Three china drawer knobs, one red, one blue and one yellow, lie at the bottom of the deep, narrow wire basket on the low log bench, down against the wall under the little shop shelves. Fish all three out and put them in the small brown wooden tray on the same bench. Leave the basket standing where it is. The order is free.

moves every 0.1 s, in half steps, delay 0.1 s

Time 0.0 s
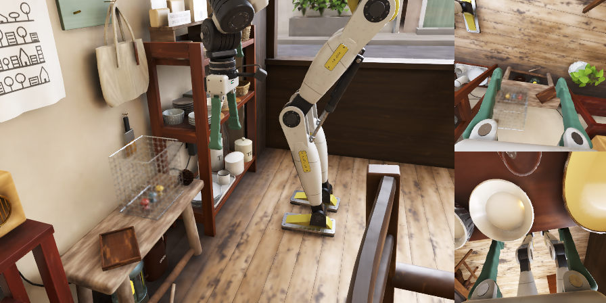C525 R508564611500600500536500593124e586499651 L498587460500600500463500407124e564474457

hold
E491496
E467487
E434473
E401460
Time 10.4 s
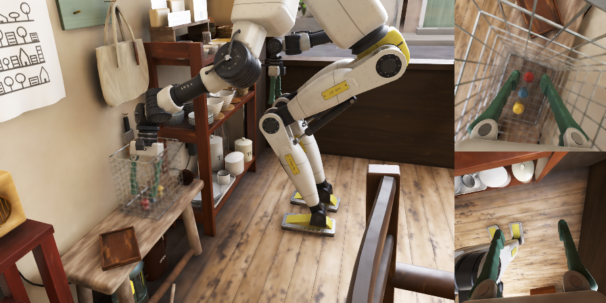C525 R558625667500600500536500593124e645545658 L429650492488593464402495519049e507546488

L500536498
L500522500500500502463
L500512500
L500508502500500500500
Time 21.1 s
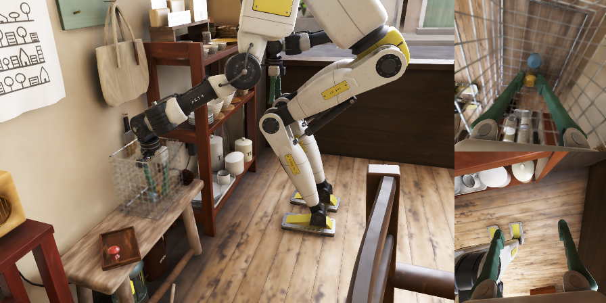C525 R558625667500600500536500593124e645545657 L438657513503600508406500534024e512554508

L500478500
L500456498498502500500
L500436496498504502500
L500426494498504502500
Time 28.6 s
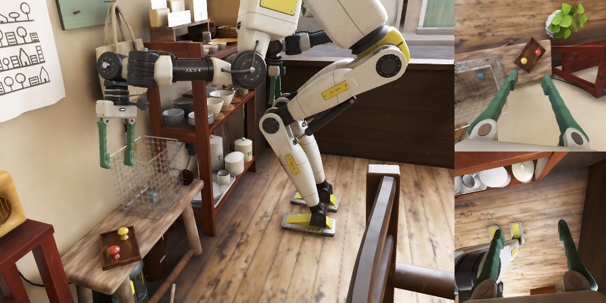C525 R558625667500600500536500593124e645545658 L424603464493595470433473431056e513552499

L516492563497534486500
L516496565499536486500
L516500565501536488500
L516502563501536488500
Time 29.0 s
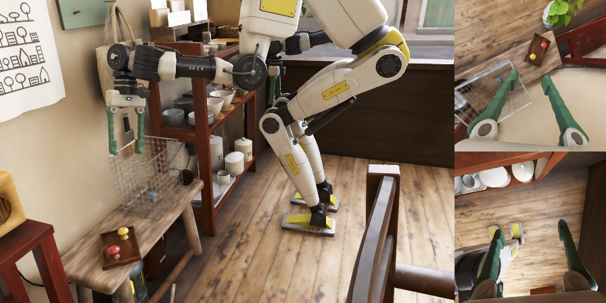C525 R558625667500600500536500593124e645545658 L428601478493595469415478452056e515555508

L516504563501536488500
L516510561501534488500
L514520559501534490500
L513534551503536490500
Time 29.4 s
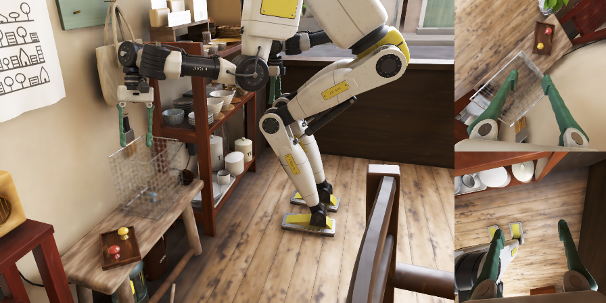C525 R558625667500600500536500593124e645545658 L431602490493595471405485473056e517557514

L512548541505536490500
L508558529507536490500
L505562518507536490500
L503564512505536490500
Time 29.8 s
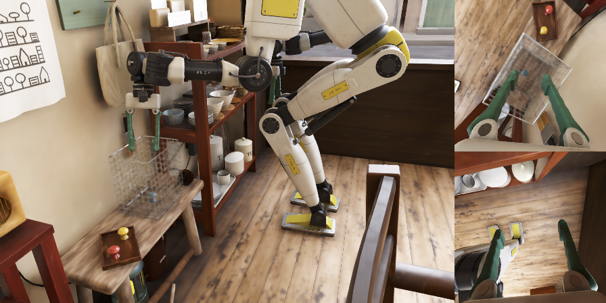C525 R558625667500600500536500593124e645545657 L433613500493597476400493503056e520557513

L503570510504536492500
L502580506506532492500
L500588504506528492500
L500582504504518496500
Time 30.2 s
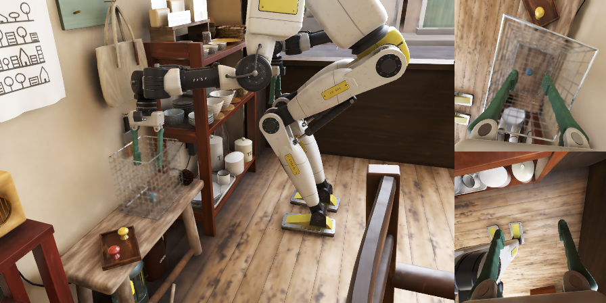C525 R558625667500600500536500593124e645545657 L434629501494598480404500528056e517553499

L500570504
L498550504
L496532502500500502500
L498516502
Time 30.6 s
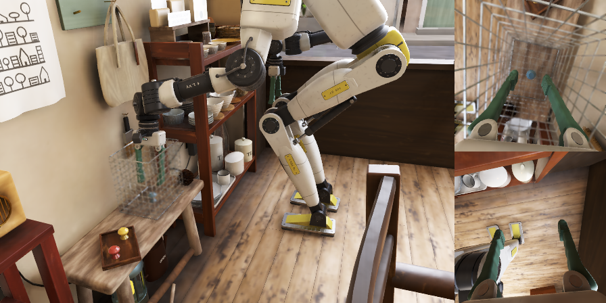C525 R558625667500600500536500593124e645545657 L434643502494598481406501533056e513550493

hold
hold
hold
hold
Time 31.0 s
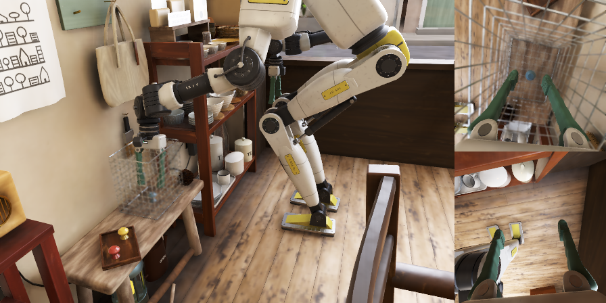C525 R558625667500600500536500593124e645545657 L434644502494598481406501533056e513550493

L500518500500500500494
L500536502
L498546502
L498546500
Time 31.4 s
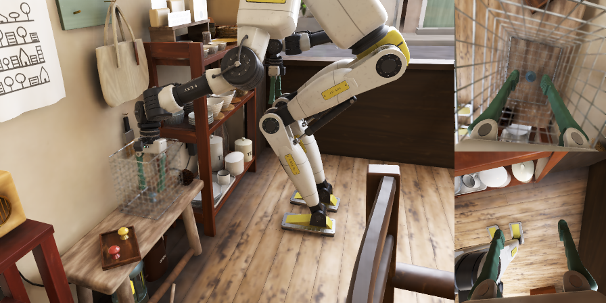C525 R558625667500600500536500593124e645545657 L433649503494598481406501533050e512550492

L500536498
L500522500500500502462
L500512500
L500508500
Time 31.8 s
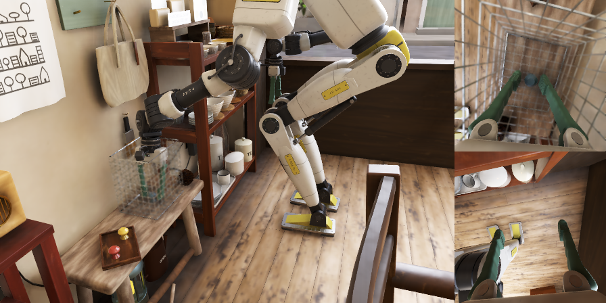C525 R558625667500600500536500593124e645545657 L433656502494598480406500533030e509549493

hold
hold
L502478500
L502454500
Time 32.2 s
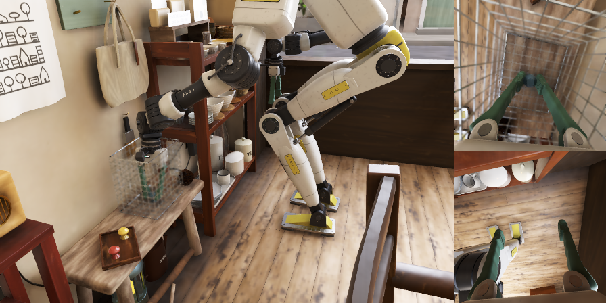C525 R558625667500600500536500593124e645545657 L434655502494598480406500533023e510549493

L502434500
L502424500500500502500
L502414498
L502404498496500500500
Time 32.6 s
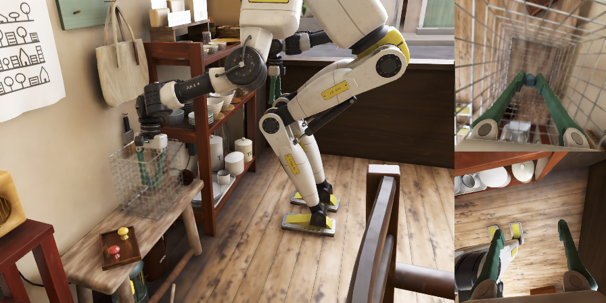C525 R558625667500600500536500593124e645545657 L434642502492598481406498533023e514550491

L500396496492500500500
L498392492488498501500
L495390486486498501500
L494394474486498499500e490518604
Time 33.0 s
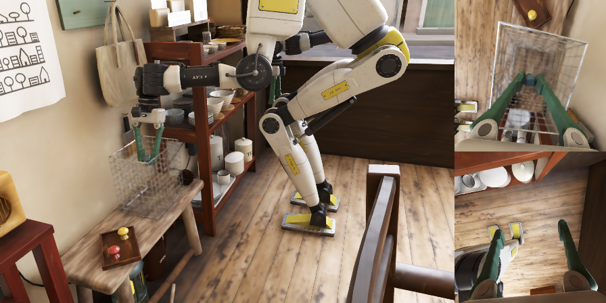C525 R558625667500600500536500593124e645545657 L434616500489596475406498533023e519556510

L491412449488498497500
L485436423490498497500
L480462403492500498500
L478484394
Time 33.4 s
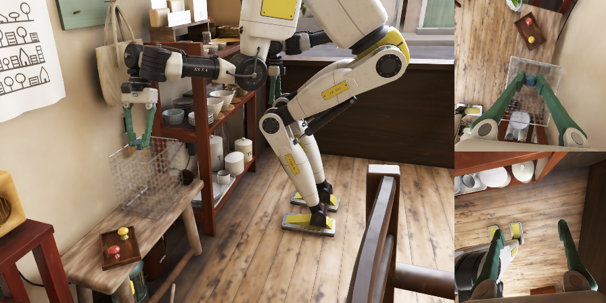C525 R558625667500600500536500593124e645545658 L431602488491595469405501532023e516557518

L477496392
L477504392
L477512392
L476522396502500504500
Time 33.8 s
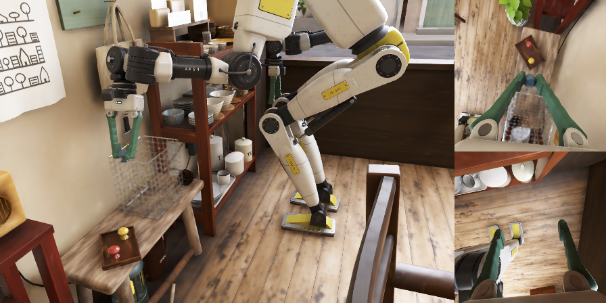C525 R558625667500600500536500593124e645545657 L426603462492594468405503532023e509551498

L480544409
L483568425504502506500
L489588447505502508500
L492600467505502510500
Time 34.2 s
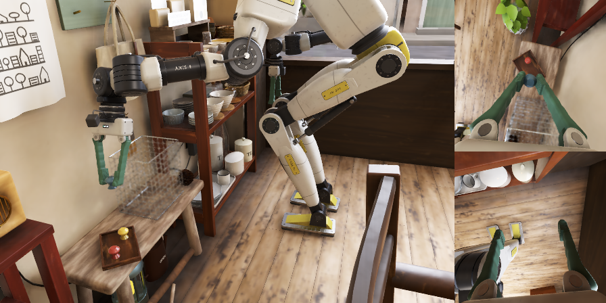C525 R558625667500600500536500593124e645545657 L422616445490595470405500532023e509540475

L497606486503502508500
L498604494503502508500
L498592500504502506500
L498574504504502506500
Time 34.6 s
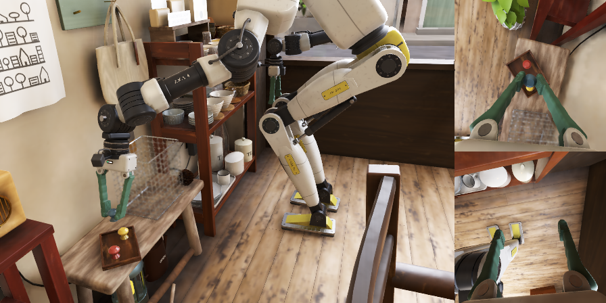C525 R558625667500600500536500593124e645545658 L421637442485595473406495533023e507537473

L500554506
L500538506
L500520504
hold
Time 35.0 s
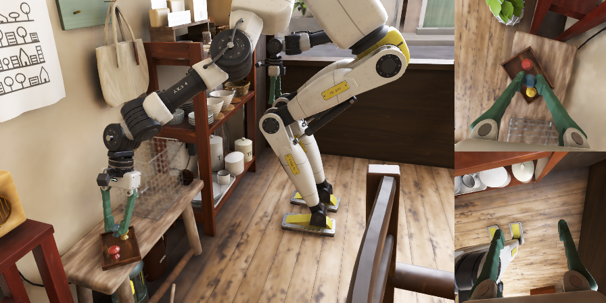C525 R558625667500600500536500593124e645545658 L421646442484595474406493533023e504538476

hold
hold
hold
hold
L502516502
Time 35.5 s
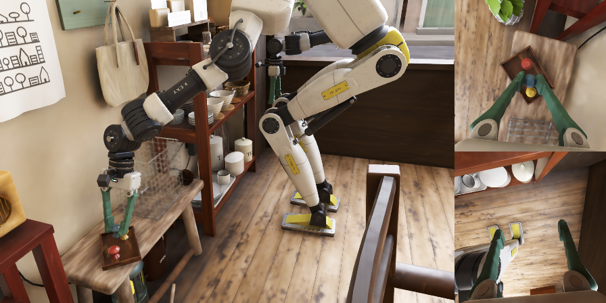C525 R558625667500600500536500593124e645545658 L421646443484595474406493533023e504538476

L502530504
L500536504
L498534502
L500528500
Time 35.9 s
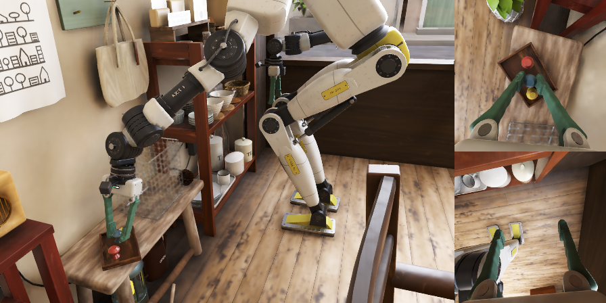C525 R558625667500600500536500593124e645545658 L421653443484595474406493533023e499538480

L502520500498500500521
L500512500
L500506500
hold
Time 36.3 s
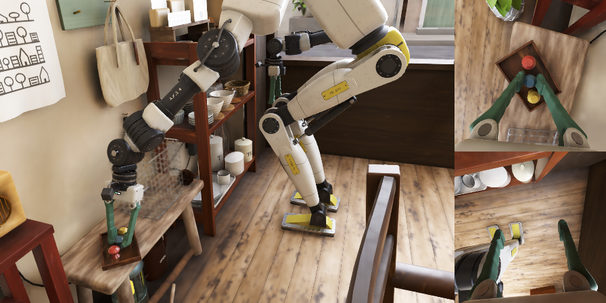C525 R558625667500600500536500593124e645545658 L421656443484595473406493533036e496537482

hold
hold
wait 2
L500482500
L502458500
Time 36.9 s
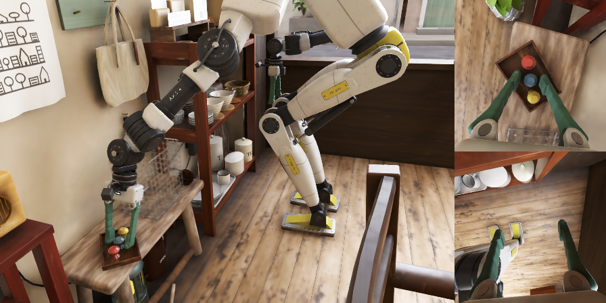C525 R558625667500600500536500593124e645545658 L421656444484595473406493533044e498538481

L508432497
L512416493502500500526
L521406489
L529406486500500498500e558498468
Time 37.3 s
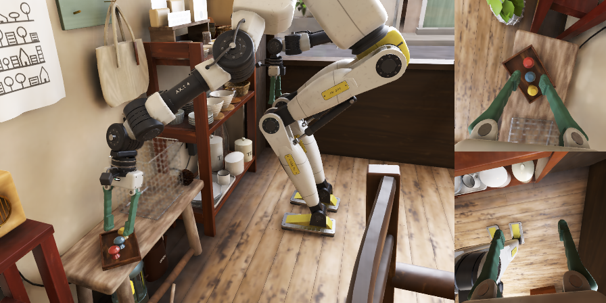C525 R558625667500600500536500593124e645545657 L423640443483595474406493534045e511537471

L537412482
L543422481
L543438481
L539456482
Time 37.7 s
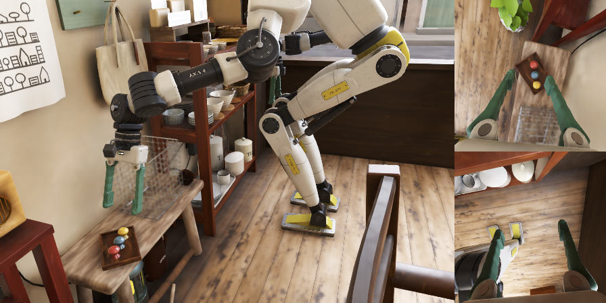C525 R558625667500600500536500593124e645545657 L431622440483595473406493534070e523537467

L531472488
L523482491
L512490495
hold
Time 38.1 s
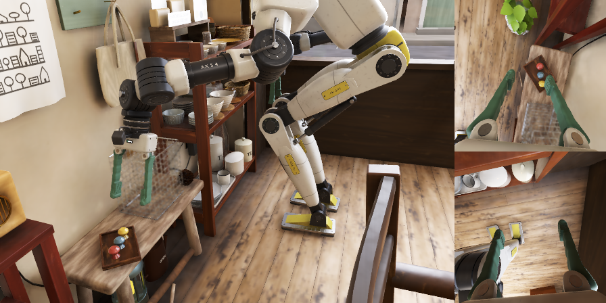C525 R558625667500600500536500593124e645545658 L437616437484595473406493534070e527538466

hold
hold
hold
hold
